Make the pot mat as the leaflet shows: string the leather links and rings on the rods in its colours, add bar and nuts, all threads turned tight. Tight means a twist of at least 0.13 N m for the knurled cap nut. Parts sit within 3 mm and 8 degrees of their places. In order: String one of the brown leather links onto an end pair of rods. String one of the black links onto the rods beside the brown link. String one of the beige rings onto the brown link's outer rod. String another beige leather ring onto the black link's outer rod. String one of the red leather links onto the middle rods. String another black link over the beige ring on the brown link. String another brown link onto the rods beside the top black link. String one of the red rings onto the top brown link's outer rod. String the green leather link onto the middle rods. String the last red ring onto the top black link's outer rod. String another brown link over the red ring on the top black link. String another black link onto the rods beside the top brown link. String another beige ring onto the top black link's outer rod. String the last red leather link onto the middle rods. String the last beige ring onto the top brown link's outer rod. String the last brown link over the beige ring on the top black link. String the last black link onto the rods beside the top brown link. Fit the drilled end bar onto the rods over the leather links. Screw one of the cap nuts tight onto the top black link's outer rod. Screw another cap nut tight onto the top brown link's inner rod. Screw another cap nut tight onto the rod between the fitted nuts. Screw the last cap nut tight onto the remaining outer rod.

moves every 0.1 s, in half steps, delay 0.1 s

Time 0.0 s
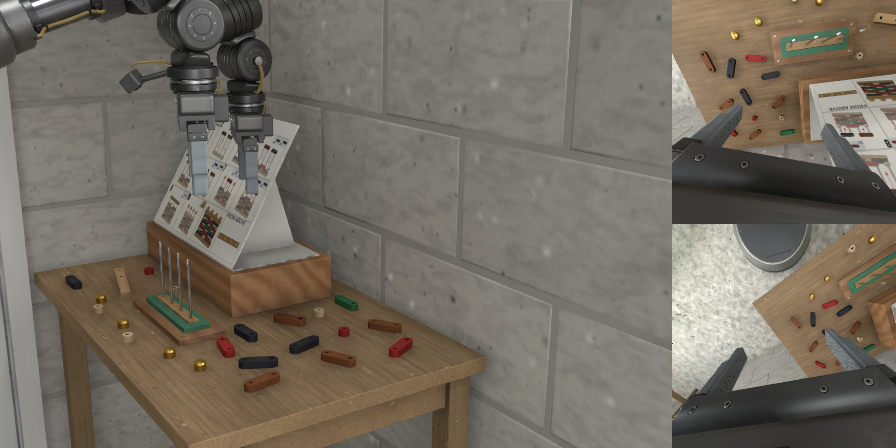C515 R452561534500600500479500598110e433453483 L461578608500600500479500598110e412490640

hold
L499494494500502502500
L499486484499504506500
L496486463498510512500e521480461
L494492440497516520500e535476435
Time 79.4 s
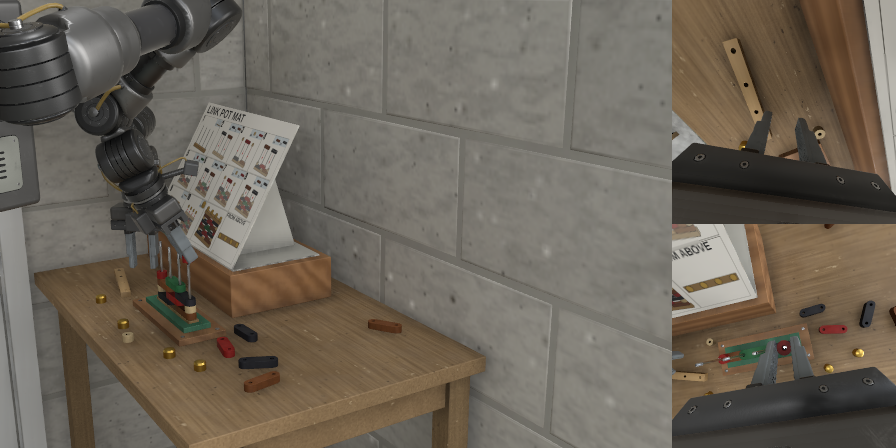C515 R434609601540588525554500416019e447503585 L399633661500600500599500487034e347532651

R500520500
R500538500
R500550500
R500558498
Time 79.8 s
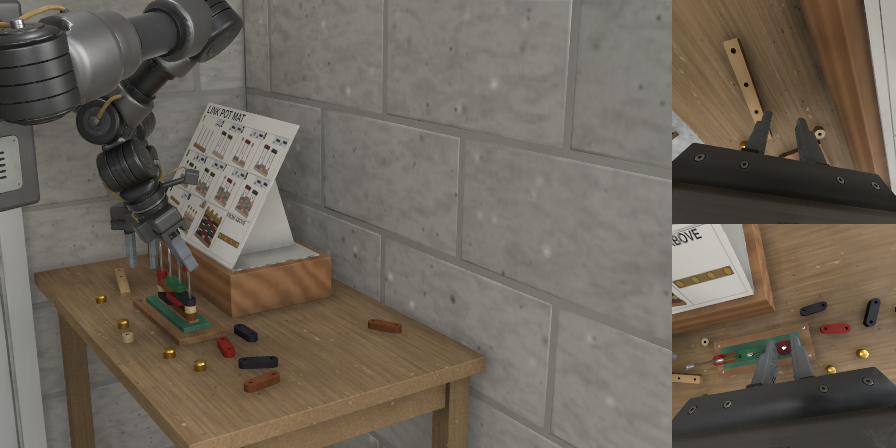C515 R435616601540588525554500416019e447509586 L399633661500600500599500487034e347532651

R498558500
R498546500
R500532500500500500512
R500514500
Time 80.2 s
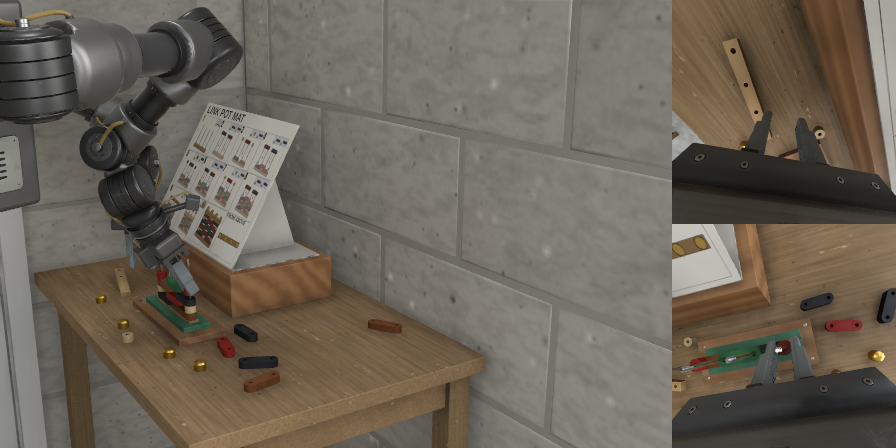C515 R434625601540588525554500416021e447518587 L399633661500600500599500487034e347532651

hold
hold
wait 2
R490490488
R480482472500502500500e478486510
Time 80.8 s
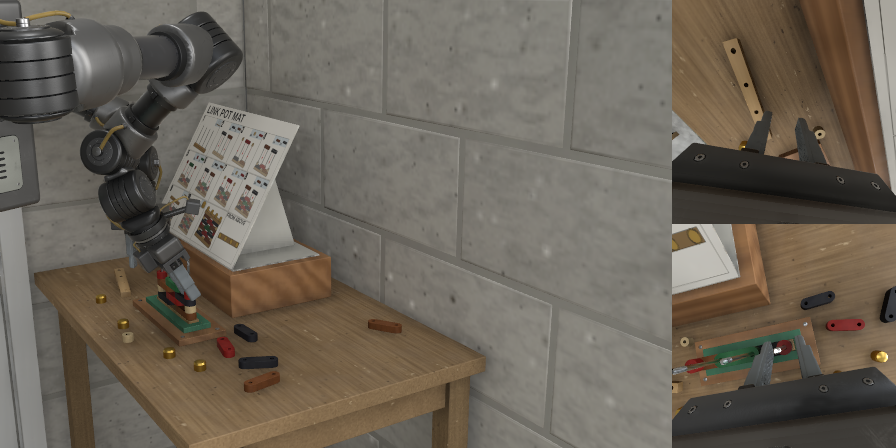C515 R434626601540588525554500416031e447519587 L399633661500600500599500487034e347532651

R484478440500514500500e470488511
R501482413500528500540e476496510
R528496395500546500540e498510502
R552504399500560500540e526514492
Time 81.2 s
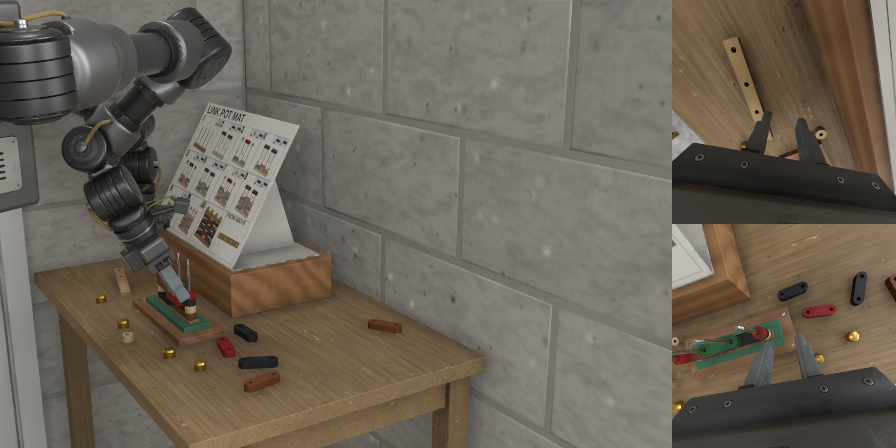C515 R434622585544588518538500408031e442517588 L399633661500600500599500487034e347532651

R567518406500570500540e550522478
R576524413498574500533e573520466
R578518422498576500500
R580516424498576500500
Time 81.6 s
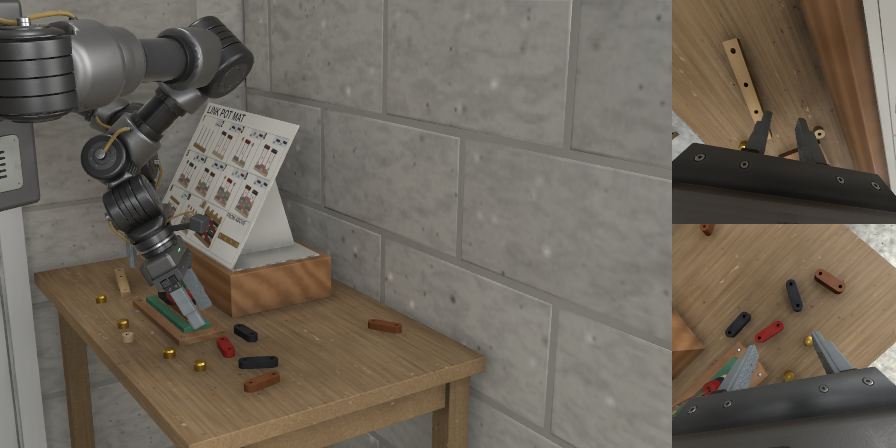C515 R449626568547588495488500401079e456521582 L399633661500600500599500487034e347531651

R578510426500574500500
R578508424500572500500
R574510425500566500500
R567514430500556500500e587512407
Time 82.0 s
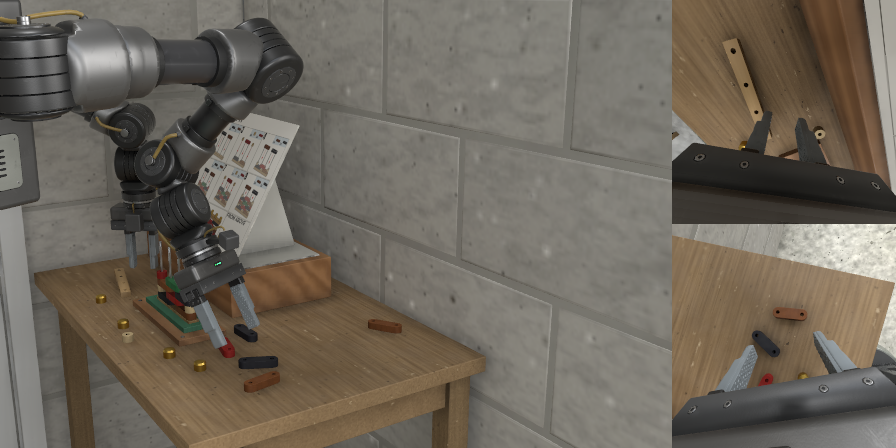C515 R463628554540588475446500416079e471521571 L399633661500600500599500487034e347532651

R547520449500540500500e564524424
R525522470500526500500
R510514490500512500500
hold
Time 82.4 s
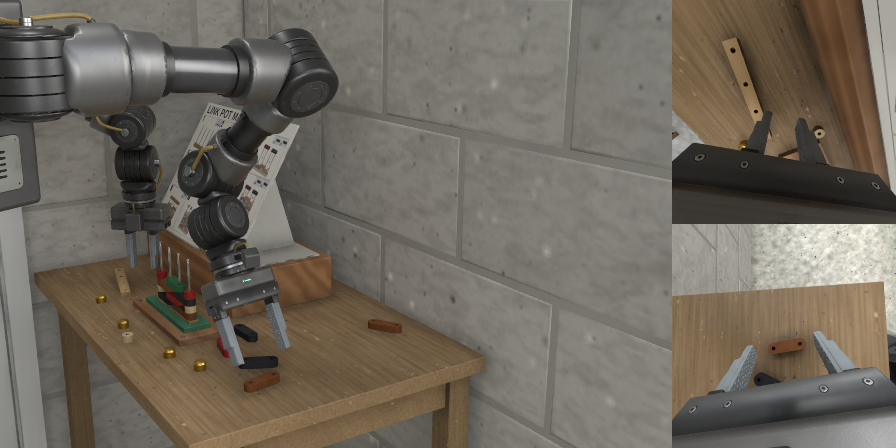C515 R471632545532588465426500433079e485524556 L399633661500600500599500487034e347532651

R500500500
hold
hold
R500500500
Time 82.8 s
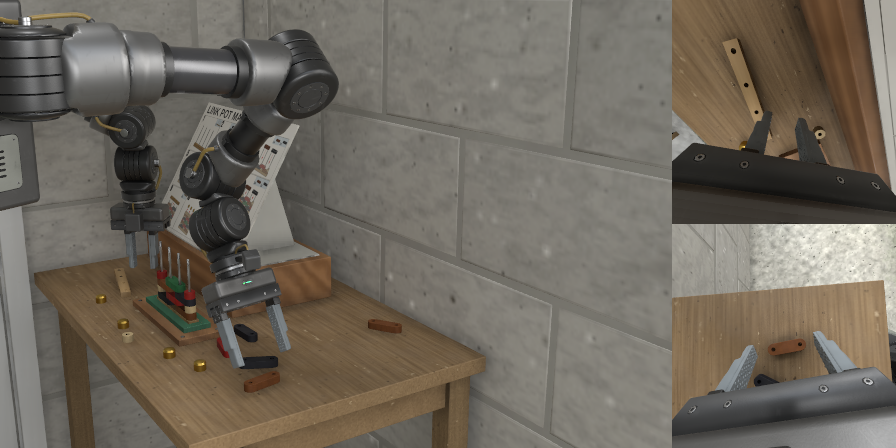C515 R471632545532588465426500433079e485525555 L399633661500600500599500487034e347532651

R500502502
R498514502
R498530500
R500540500
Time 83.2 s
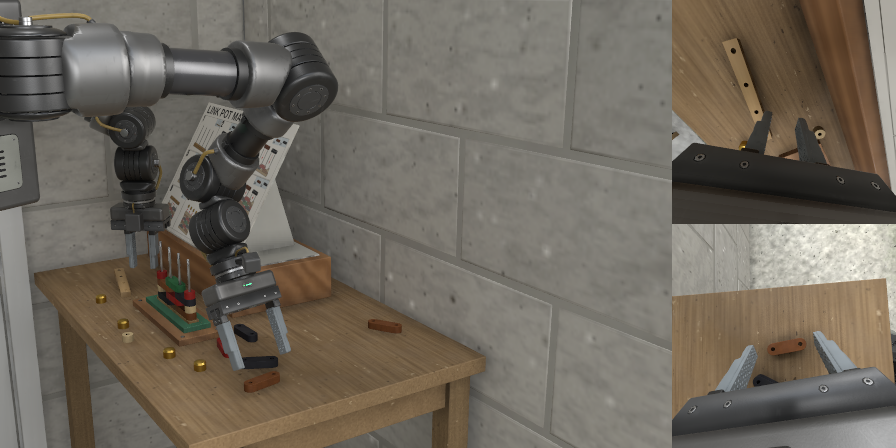C515 R471635545532588465426500433079e485527556 L399633661500600500599500487034e347532651

R500542500e499538496
R500532502e502536490
R498520500500500500474e504526489
R500508500e503512492
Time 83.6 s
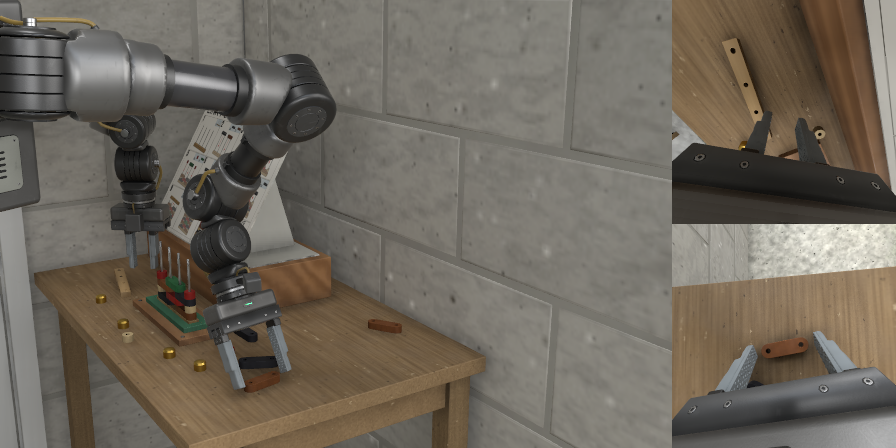C515 R471642545531588465426500433079e485534555 L399633661500600500599500487034e347532651

Re500504498
hold
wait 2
R498498500
R497482504500498500500
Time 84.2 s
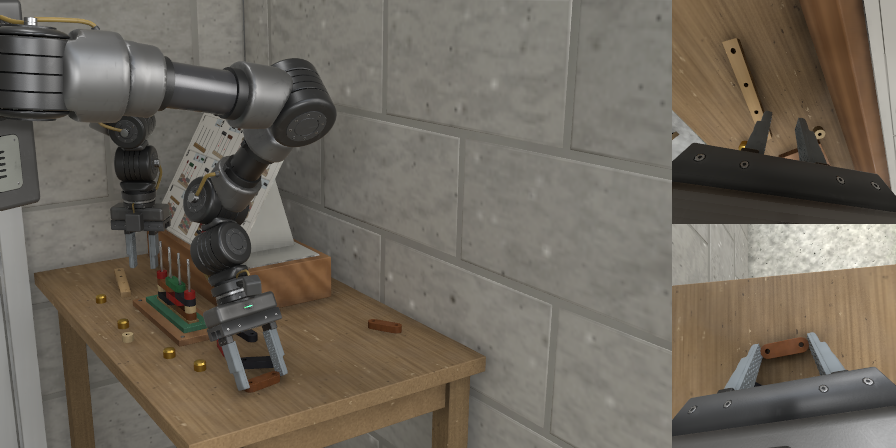C515 R471642545532588465426500433063e485535554 L399633661500600500599500487034e347532651

R494464511500494500500
R480442531500482500500
R467430551500466500500
R453430575500454500500e442436577
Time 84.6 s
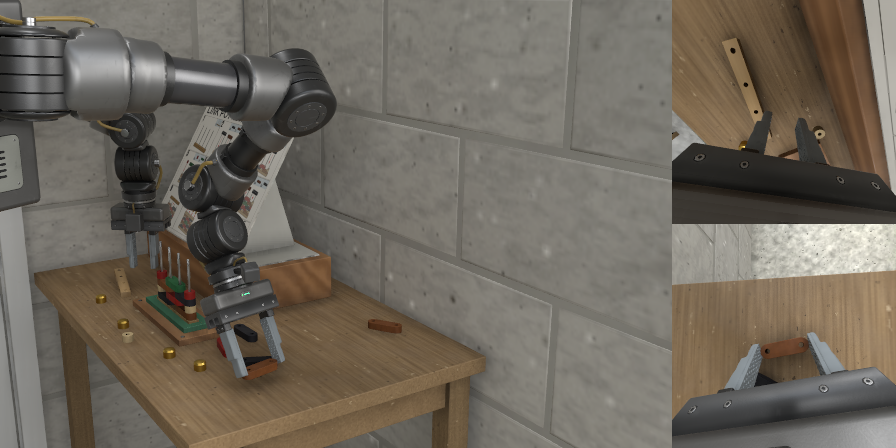C515 R469634549534588468432500427063e482527559 L399633661500600500599500487034e347532651

R447438586500446500500e422434588
R446444590500442500500e417442579
R446444588500438500500e418436567
R449440587500434500500e417426557
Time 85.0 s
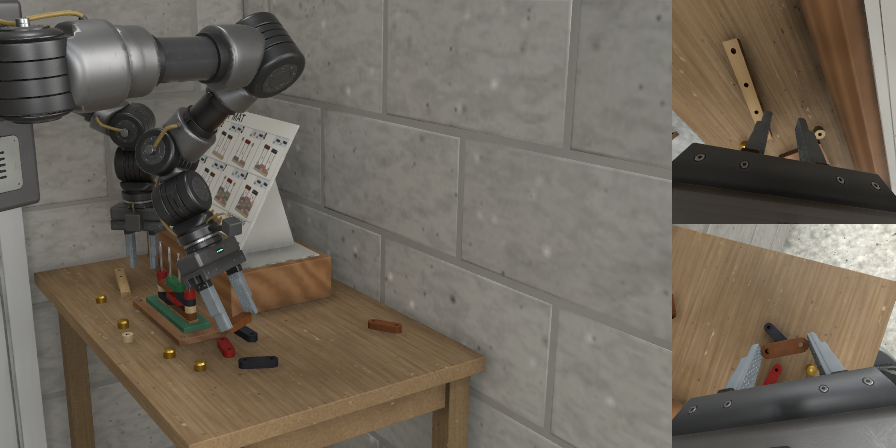C515 R458621567544588483465500406063e466514575 L399633661500600500599500487034e347532651

R451436585500434500500e428424540
R449434585500434500500e439428526
R445438586500436500500
R440450589500438500500
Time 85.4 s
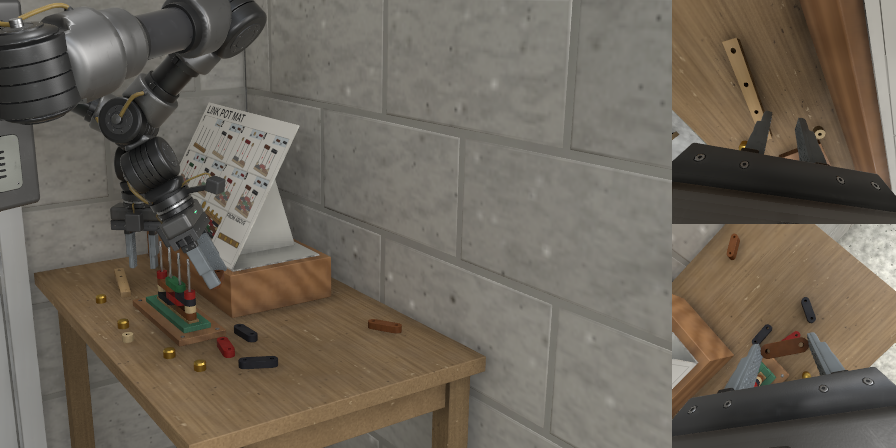C515 R447608584547588505511500401063e453500581 L399633661500600500599500487034e347532651

R436466590500442500500
R441486585502452500500
R449504572502464500500
R466518545502478500500
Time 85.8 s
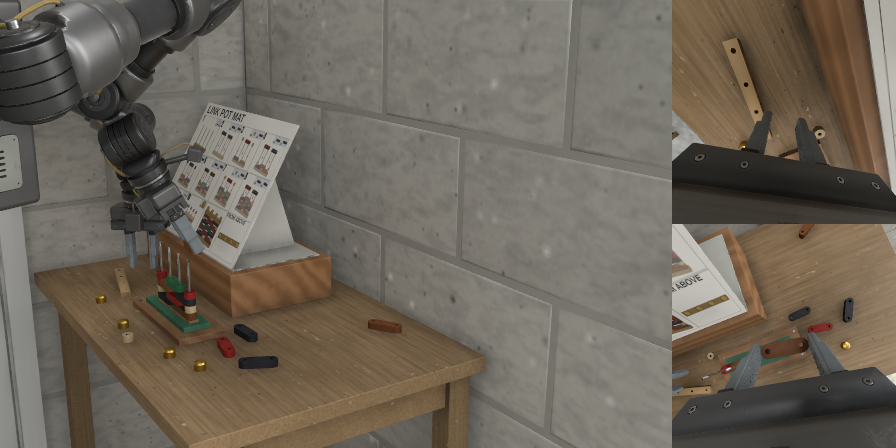C515 R435602601542588521547499412063e446497584 L399633661500600500599500487034e347532651

R482524521502488500500
R495516507502494500500
hold
hold
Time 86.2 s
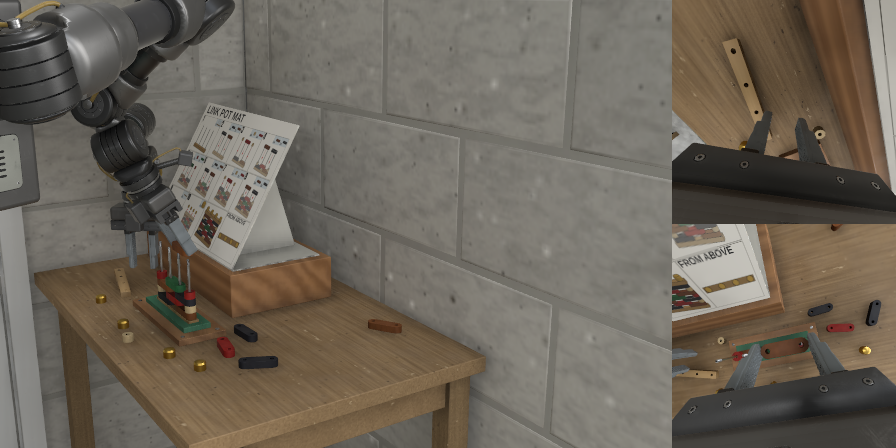C515 R431606606540588526554500416063e444500586 L399633661500600500599500487034e347532651

hold
hold
R500504500
R502508498
R502514498
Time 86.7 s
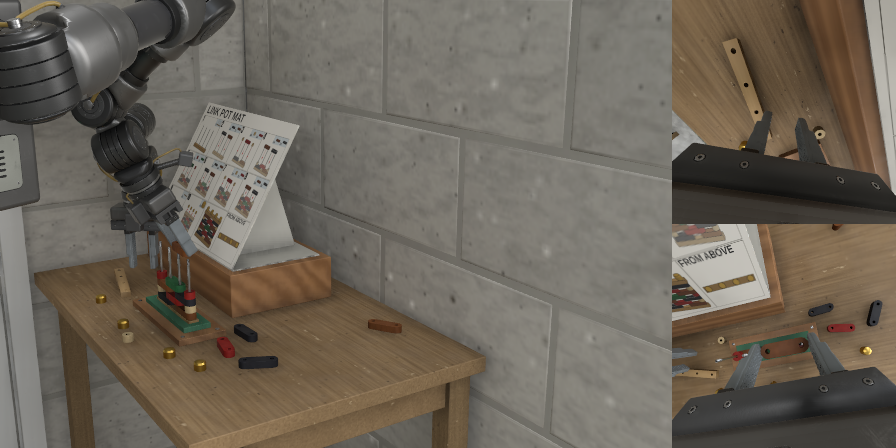C515 R431606606540588526554500416063e444501586 L399633661500600500599500487034e347532651

R500514500
R500510500
hold
hold
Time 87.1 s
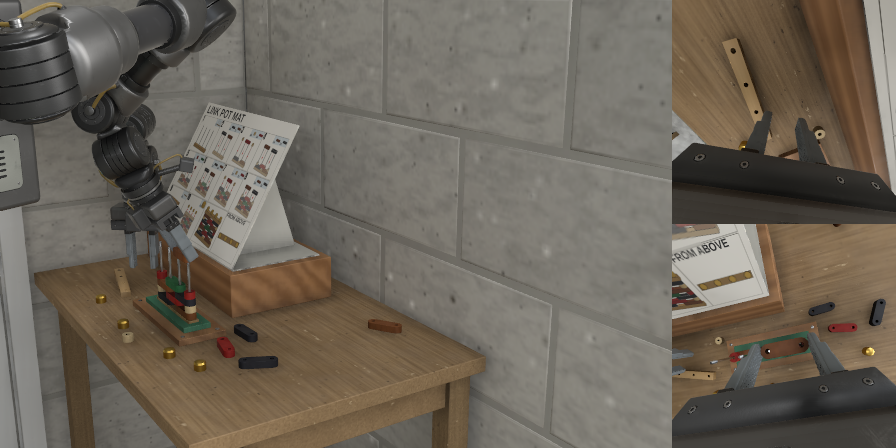C515 R432609606540588526554500416063e445503586 L399633661500600500599500487034e347532651

hold
R500514500e495506503
R500530500
R498548500
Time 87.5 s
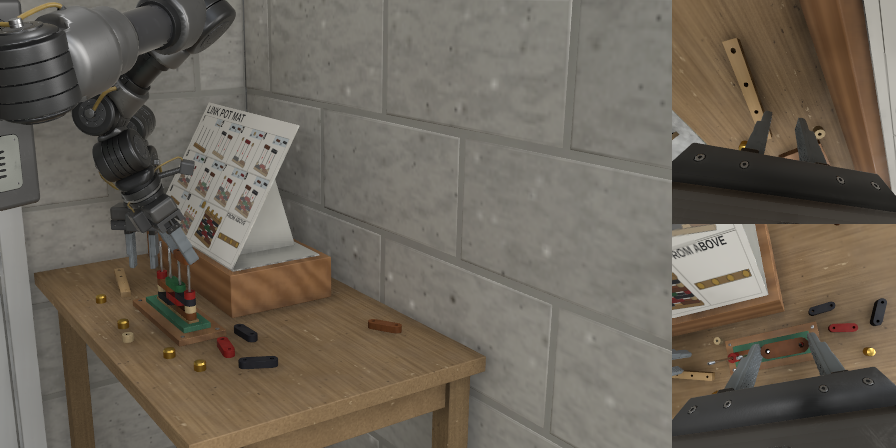C515 R432611606540588526554500416064e444504587 L399633661500600500599500487034e347532651

R496564499
R502566500498500502500
R502542502500500502512
R500520498500500500500
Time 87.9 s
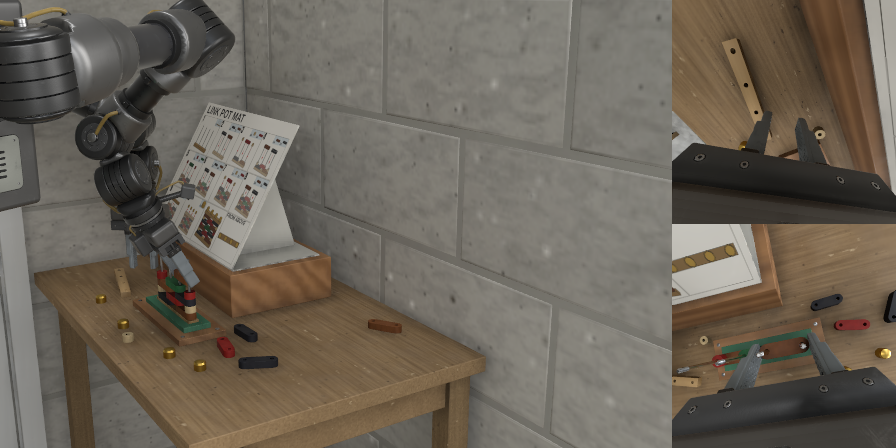C515 R432622606539588525554500416063e444514588 L399633661500600500599500487034e347532651

hold
hold
hold
hold
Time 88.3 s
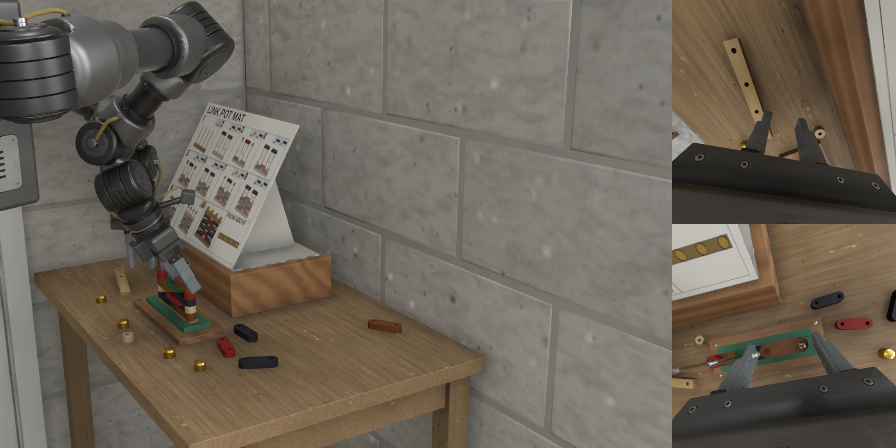C515 R432623606540588525554500416075e443515588 L399633661500600500599500487034e347532651

hold
R489490492
R479482478
R478476452
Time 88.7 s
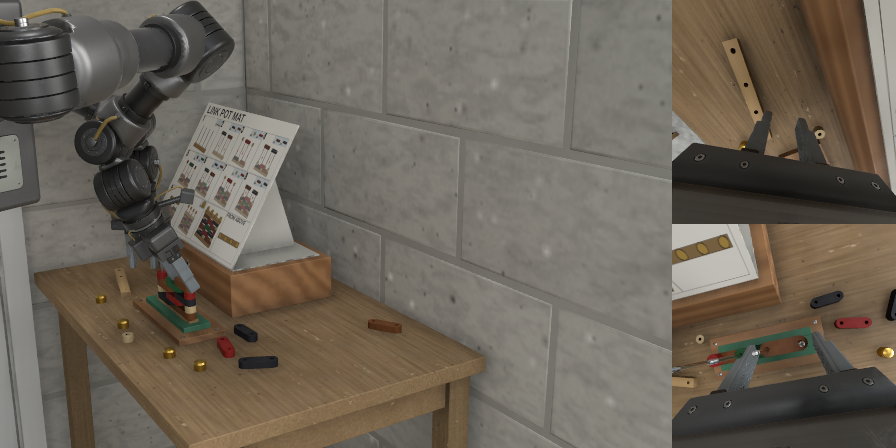C515 R430621604539588525554500416075e442514588 L399633661500600500599500487034e347532651

R490476429500498500503e483484505
R518484416500496500500e502492498
R549498415e533504487
R576510438498496500500e570512471
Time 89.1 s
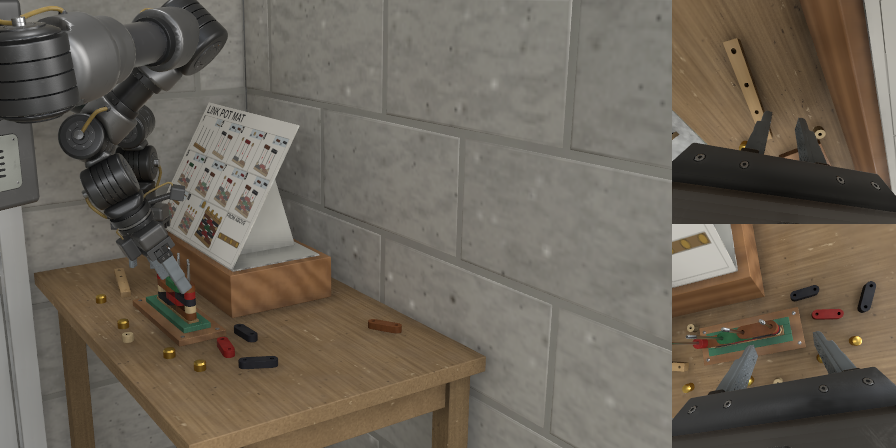C515 R433618588539588526555500417078e443512588 L399633661500600500599500487034e347532651

R588518470
R592526510500496500500e625524432
R587536539500496500500e635548411
R574542551500496500500e619566409
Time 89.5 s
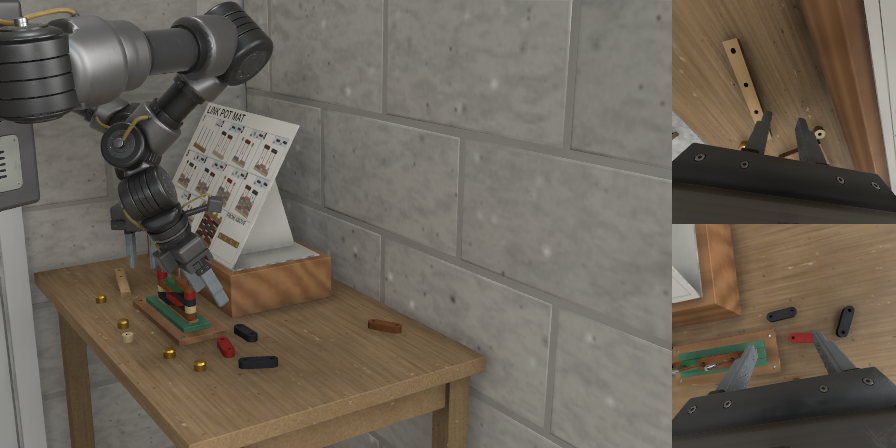C515 R450623589538588527558500418078e466518575 L399633661500600500599500487034e347532651

R563546547500496500500e587570419
R541540533e550554448
R519532519e526544468
R505516509
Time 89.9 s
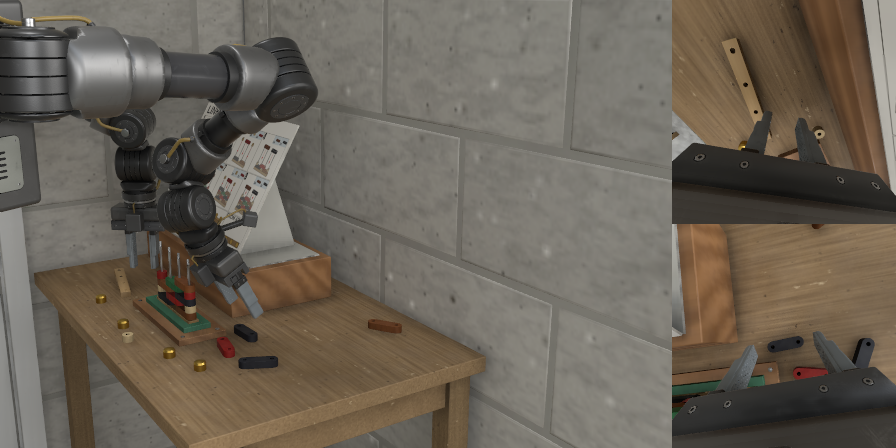C515 R460631595538588527559499419078e478529564 L399633661500600500599500487034e347532651

R500506502
hold
hold
R498516500
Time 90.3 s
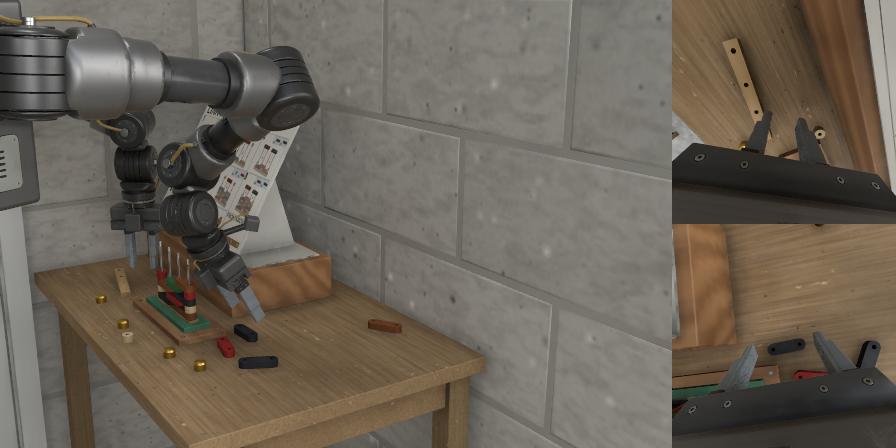C515 R460632596538588527559500419078e479531563 L399633661500600500599500487034e347532651

R498530500500498500500e502536488
R498542500e508552479
R500542500
R500532500
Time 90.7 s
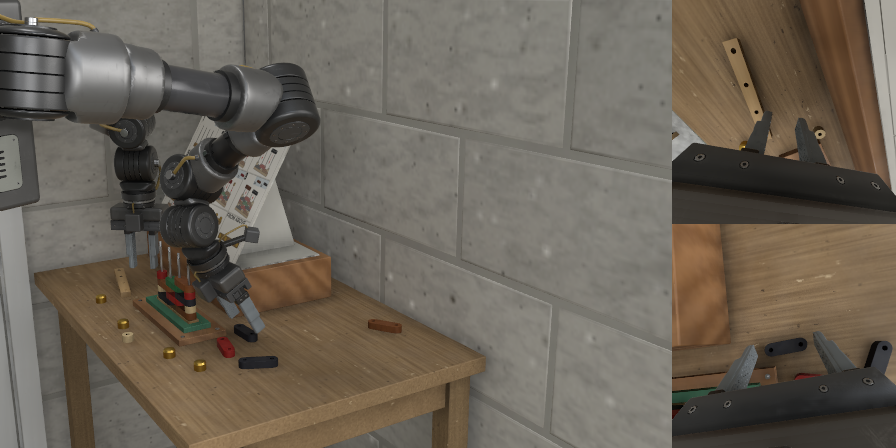C515 R460639596538589527560499420078e479539560 L399633661500600500599500487034e347532651

R500518500
R498508500
hold
hold
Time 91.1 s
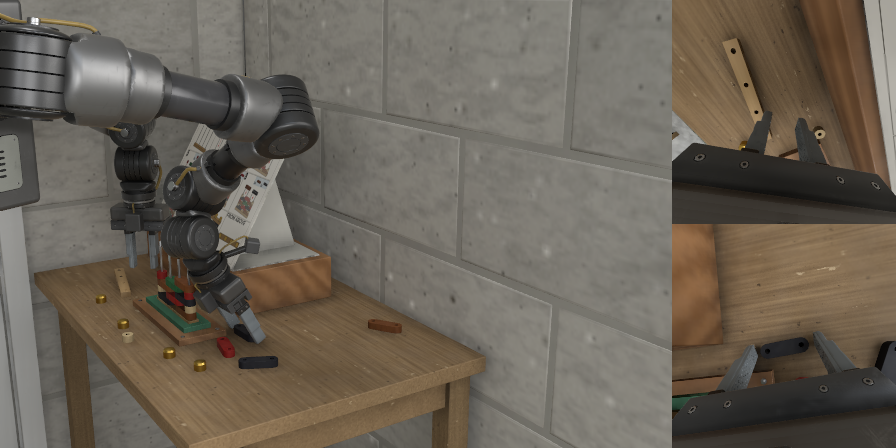C515 R459642596538588528560500420078e479541560 L399633661500600500599500487034e347532651

R500500500500500500474
hold
hold
hold
hold
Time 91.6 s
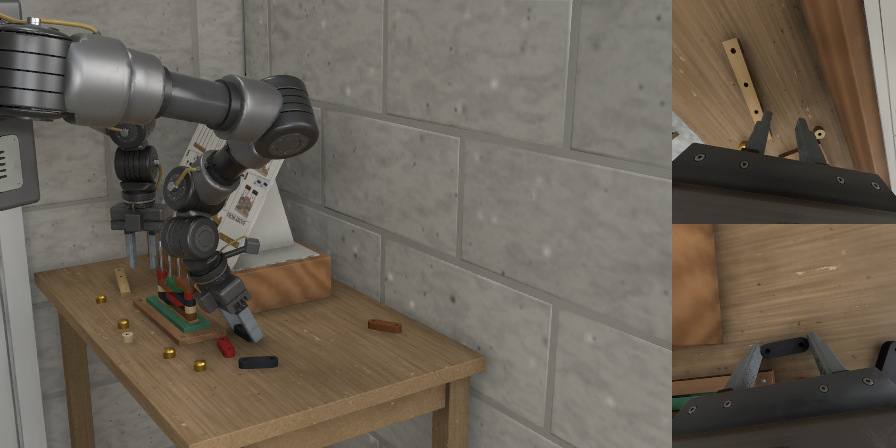C515 R459642596538588528560499420063e479541560 L399633661500600500599500487034e347532651

hold
R500496500
R500482500
R500464502
R494436511500502502500
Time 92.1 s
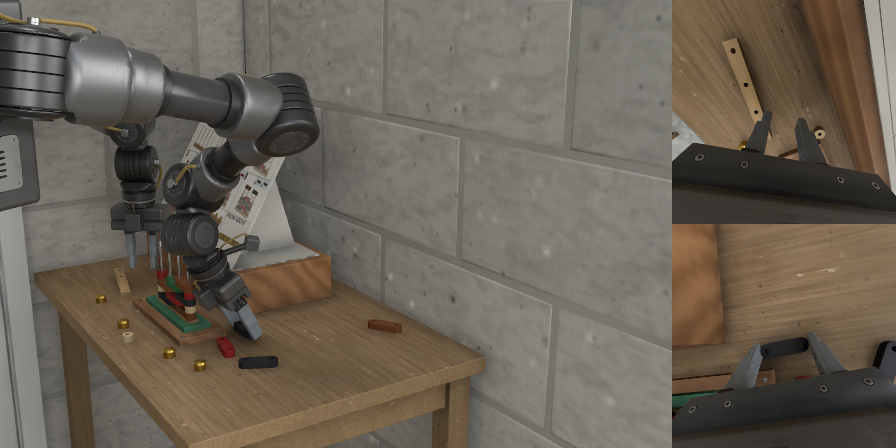C515 R459639596538588528560500420063e480539560 L399633661500600500599500487034e347532651

R488414522497502504500
R475406540497502504500e481422537
R460412554495504503500e455410559
R445424564495506503500e431406573 Le502500500
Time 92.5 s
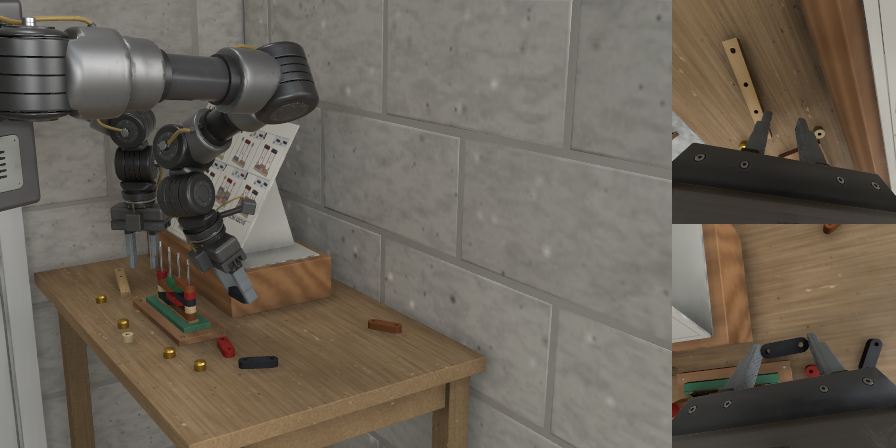C515 R455621603535590526559500419063e476524567 L399633661500600500599500487034e347532651

R432432565e417414573
R423442560500504500500e410426566
R416446555502504498500e400438562
R410454552503504496500e393450557
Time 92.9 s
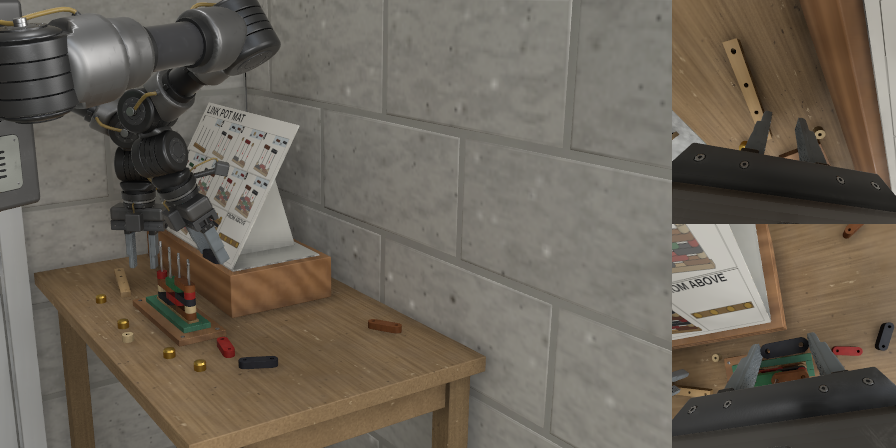C515 R442610614536590524556500417063e463511577 L399633661500600500599500487034e347532651

R407460547503504496500e384454551
R414476540503502496500e394470541
R430490533503502496500
R454508521
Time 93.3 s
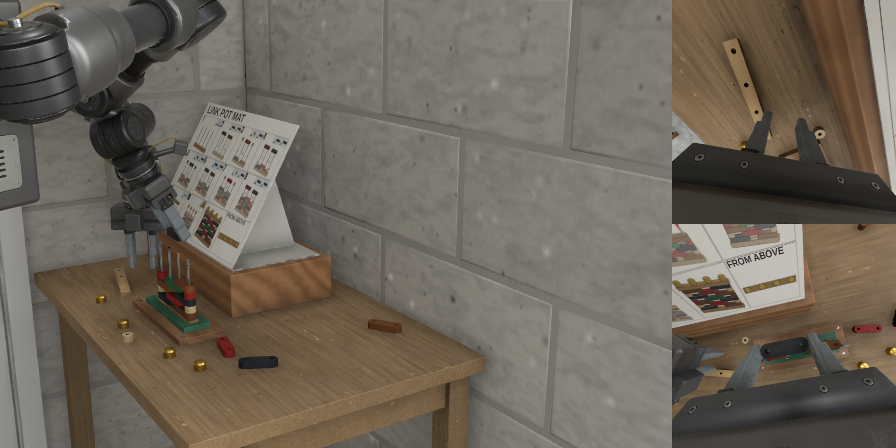C515 R422604623539588525554500416063e437502589 L399633661500600500599500487034e347532651

R478516510
R493514503
hold
hold
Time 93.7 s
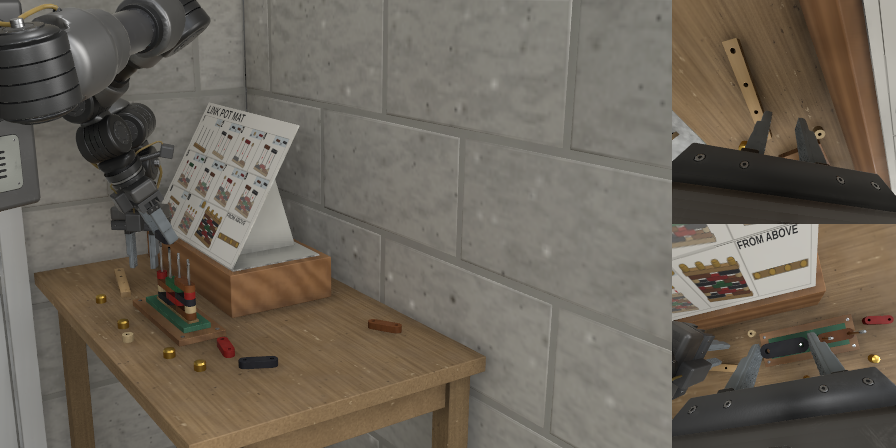C515 R419606625539588525554500416063e433505590 L399633661500600500599500487034e347532651

hold
R500504500
R500508500
R500514500
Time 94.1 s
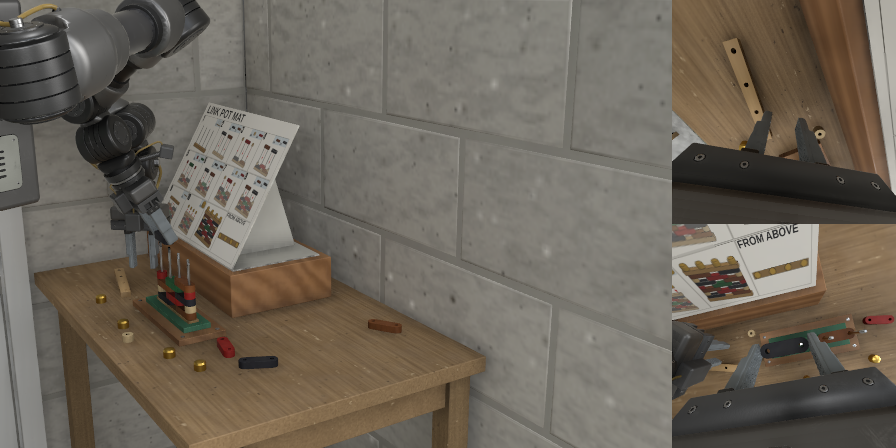C515 R419606625539588525554500416063e434505590 L399633661500600500599500487034e347532651

R500514500
R500510498
hold
hold
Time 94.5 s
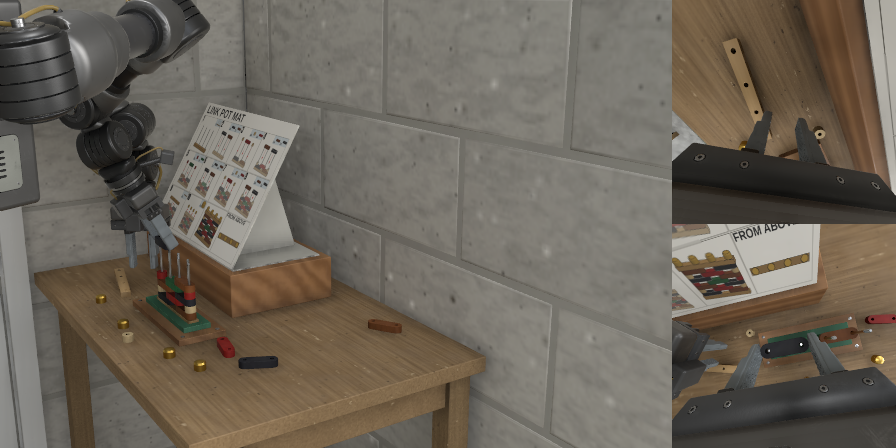C515 R419609625539588525554500416063e433507590 L399633661500600500599500487034e347532651

R500500500
hold
R500508500
R500520500
R500538500
R500554500
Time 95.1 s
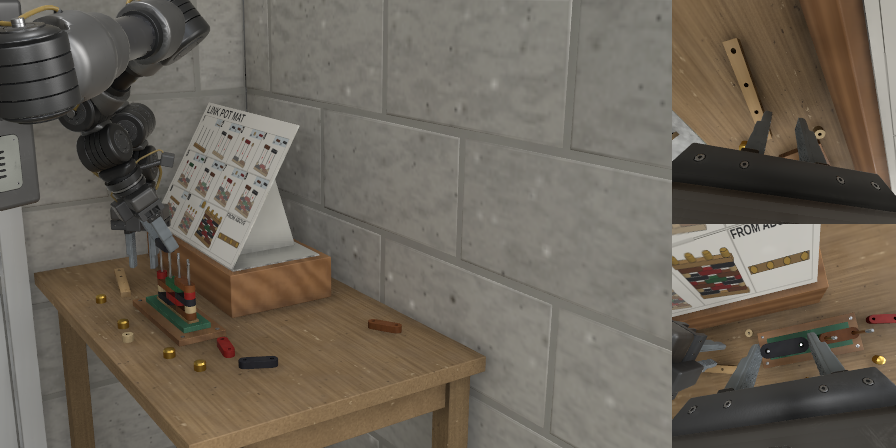C515 R419610625539588525554500416063e433509591 L399633661500600500599500487034e347532651

R500556500
R500546498
R498530500500498500512
Re502516500
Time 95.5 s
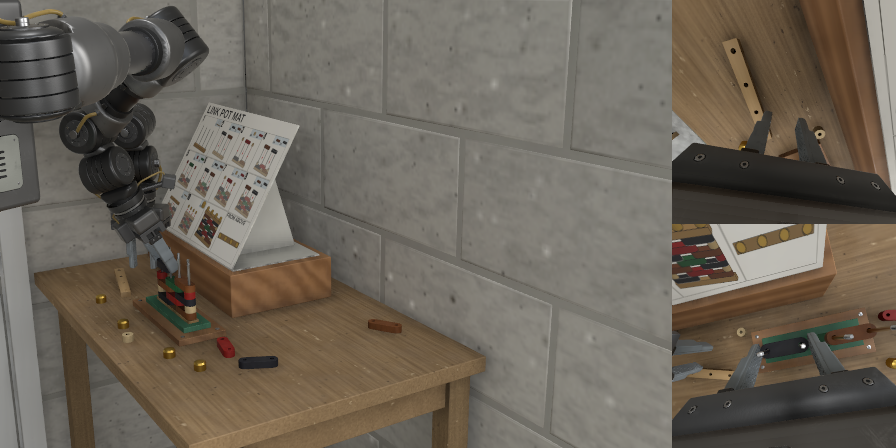C515 R419622625539588525554500416063e432518592 L399633661500600500599500487034e347532651

hold
hold
hold
hold
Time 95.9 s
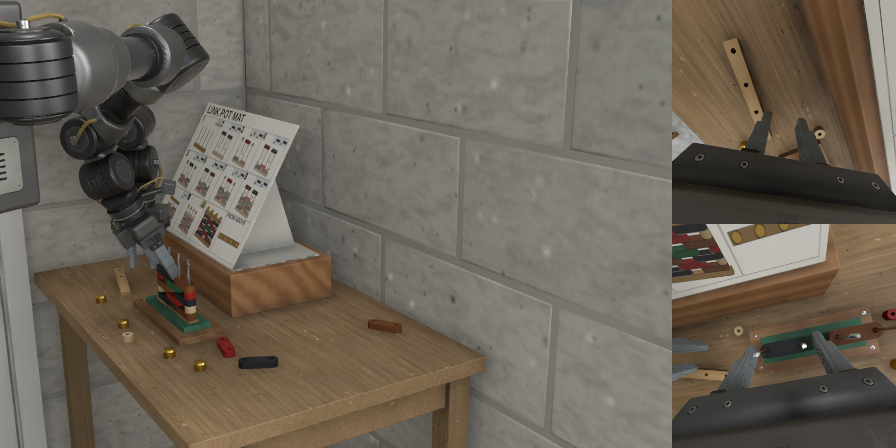C515 R419622625539588525554500416075e432519591 L399633661500600500599500487034e347532651

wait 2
R495496493 L505494497502500500500
R486488485 L511486494506500499500
R484480463 L529480485513500498500
R491476434500502500500 L552480470519500497500
